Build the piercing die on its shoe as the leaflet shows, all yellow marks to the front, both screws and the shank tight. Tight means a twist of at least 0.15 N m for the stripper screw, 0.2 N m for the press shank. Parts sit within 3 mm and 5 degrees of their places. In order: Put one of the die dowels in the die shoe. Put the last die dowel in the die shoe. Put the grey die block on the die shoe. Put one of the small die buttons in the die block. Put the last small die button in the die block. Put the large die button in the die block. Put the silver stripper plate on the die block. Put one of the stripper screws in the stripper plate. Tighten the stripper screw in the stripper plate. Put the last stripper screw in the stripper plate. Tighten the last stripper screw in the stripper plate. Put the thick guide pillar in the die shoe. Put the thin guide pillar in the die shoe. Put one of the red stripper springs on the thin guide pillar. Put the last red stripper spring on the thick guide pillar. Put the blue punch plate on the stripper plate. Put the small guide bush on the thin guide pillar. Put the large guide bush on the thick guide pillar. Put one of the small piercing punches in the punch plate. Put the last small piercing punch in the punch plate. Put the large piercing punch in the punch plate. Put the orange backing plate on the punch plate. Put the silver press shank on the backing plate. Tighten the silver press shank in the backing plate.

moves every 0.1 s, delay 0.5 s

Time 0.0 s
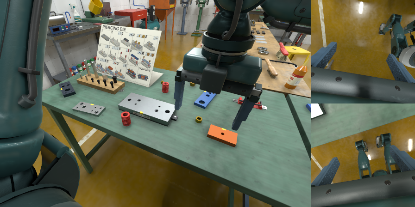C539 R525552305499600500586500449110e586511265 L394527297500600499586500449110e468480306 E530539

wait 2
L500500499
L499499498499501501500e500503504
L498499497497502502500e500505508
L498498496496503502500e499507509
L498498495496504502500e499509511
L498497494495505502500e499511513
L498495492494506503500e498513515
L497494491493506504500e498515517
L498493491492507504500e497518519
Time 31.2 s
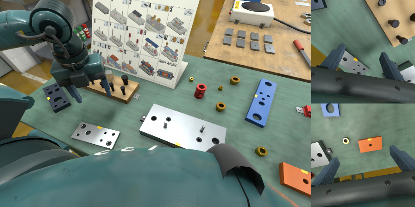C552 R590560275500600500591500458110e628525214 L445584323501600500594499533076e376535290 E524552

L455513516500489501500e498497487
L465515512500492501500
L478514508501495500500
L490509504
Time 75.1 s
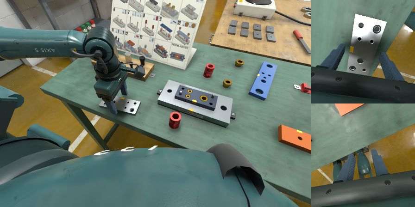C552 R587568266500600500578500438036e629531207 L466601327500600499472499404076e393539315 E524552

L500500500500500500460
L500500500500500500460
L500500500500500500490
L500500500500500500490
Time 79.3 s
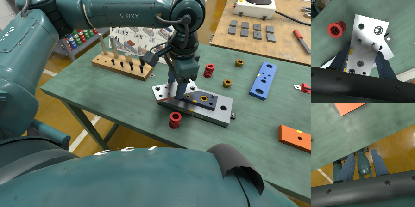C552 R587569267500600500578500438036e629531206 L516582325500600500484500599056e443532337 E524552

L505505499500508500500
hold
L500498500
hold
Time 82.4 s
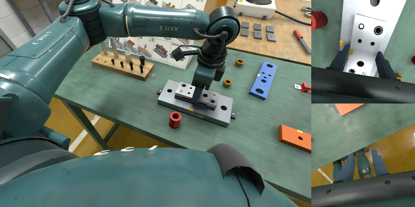C552 R587568266500600500578500438036e629531206 L533590328500600500541500591056e458536336 E524552

hold
hold
hold
L500500500500500500510
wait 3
L499497500
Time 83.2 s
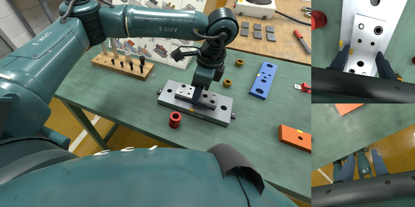C552 R587568266500600500578500438036e629531206 L533590328500600500541500591056e458536336 E524552

L498488501
L492481506
L478480515
L464483523500501501463
L458488527
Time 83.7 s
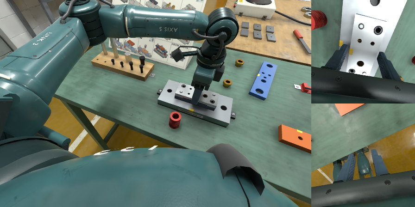C552 R587568267500600500578500438036e629531207 L533590328500600500541500591066e458536336 E524552

L457493528500500500500
L457496529
L456497529
L457499528
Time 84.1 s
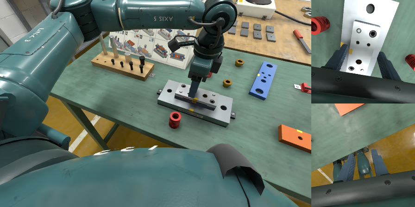C552 R587568267500600500578500438036e628531207 L526583333500600500541500591066e449532337 E524552

L457500528
L456500529
L457500529
L457502529
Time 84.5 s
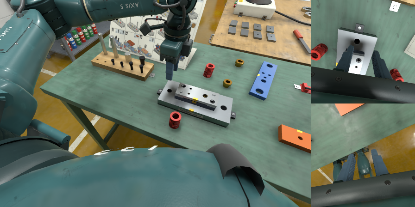C552 R587568266500600500578500438036e629531207 L507580346500600500541500591032e431532335 E524552

L457504529e478498489
L458506528500501500500e481499490
L463509525
L473514517
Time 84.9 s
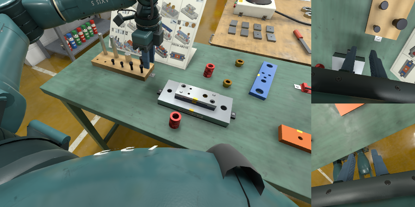C552 R587568266500600500578500438036e629531207 L488579358500600500541500591029e417534331 E524552

L485513510
L494507505
hold
hold
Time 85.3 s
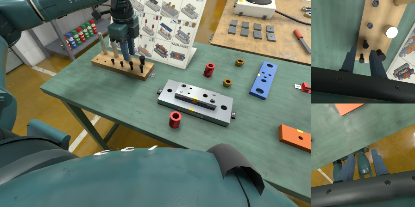C552 R587568267500600500578500437036e629530207 L469582371501600500542500591029e408534327 E524552

hold
hold
hold
L500499499
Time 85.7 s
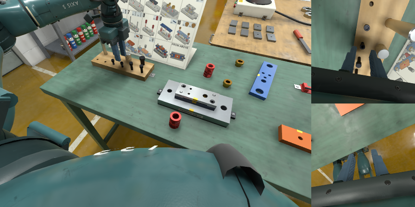C552 R587568266500600500578500438036e629531207 L463586375501600500542500591029e407535326 E524552

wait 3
L500508500
L499515499500500501500
L499516499
L499513500
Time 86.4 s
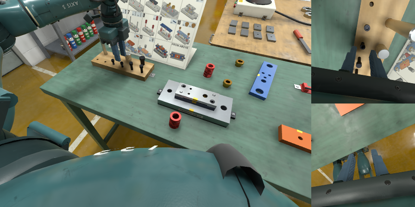C552 R587568267500600500578500438036e629531207 L463586375500600500542500591029e407535326 E524552

L500508500
hold
hold
L500500500500500500471
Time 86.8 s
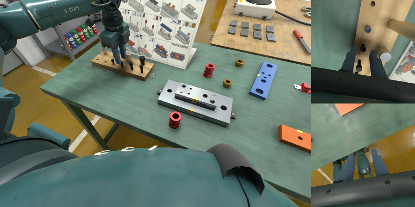C552 R587568266500600500578500438036e629531207 L463591375500600500542500591029e407537326 E524552

hold
hold
hold
hold
hold
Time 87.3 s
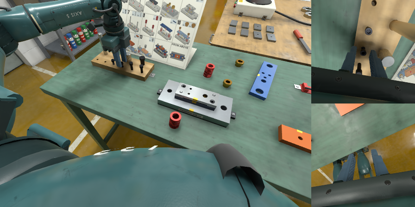C552 R587568267500600500578500438036e629531207 L463593375500600500542500591029e406538326 E524552

hold
hold
L500489500
L501477500500498500500
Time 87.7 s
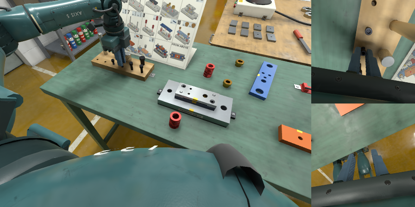C552 R587568267500600500578500438036e629531207 L463593375500600500542500591012e406538326 E524552

L504469498500490500500
L508467494500480500500
L518471488500472500500
L527478482500468500500
L532486479500467499500
L534492477500466499500e515491507
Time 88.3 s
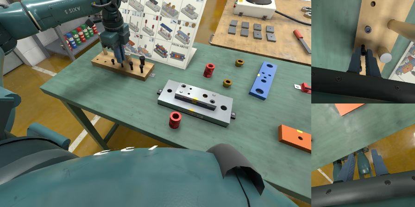C552 R587568267500600500578500438036e629531207 L463586375500600500539500592012e407535326 E524552

L535496476500466500500e518491508
L535497476500466500500e520497509
L535499476500466499500e522497509
L535500476500466499500
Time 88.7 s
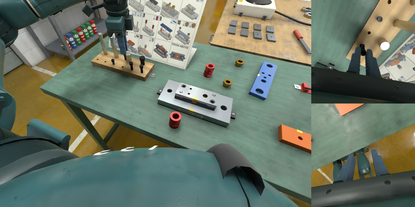C552 R587568266500600500578500438036e629531207 L472575368499600500497500600012e411532328 E524552

L535498476500466499500
L535498476500465500500
L536499476500465500500
L536499476500466499500
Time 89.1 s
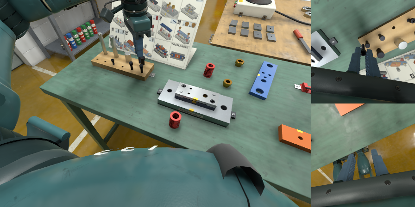C552 R587568267500600500578500438036e629531207 L488573358499600500448500585012e420529332 E524552

L535498476501466499500
L535498477501466499500
L535499477500466499500
L535499477500466500500
